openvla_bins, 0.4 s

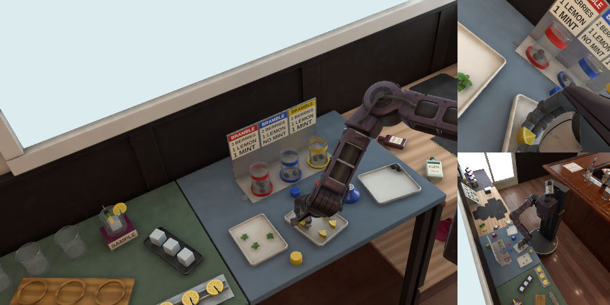R 208 192 1202, 15 75 64, -31 -58 75, 14, tips 13 24 105, 20 50 106, 5 51 106, -8 34 53, -18 33 48. Base. Camera 966, -14 -75 -64

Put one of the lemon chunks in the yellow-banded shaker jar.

124 94 108 129 125 126 0 128 128 128 128 128 128 128 128 128 128 128 128 128 128 128 128 128 128
